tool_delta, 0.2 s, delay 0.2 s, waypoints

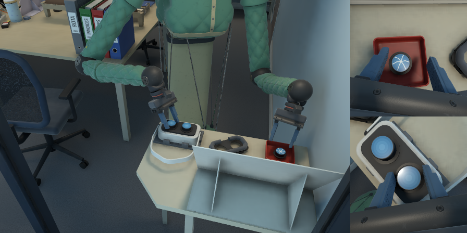R -13 773 921, 37 86 -36, -70 0 -71, 47. L 417 776 813, -31 80 -51, -85 0 52, 65. Camera 855, 0 63 78, 100 0 0

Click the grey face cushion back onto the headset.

R508502486500500500518 L525569511482500523517
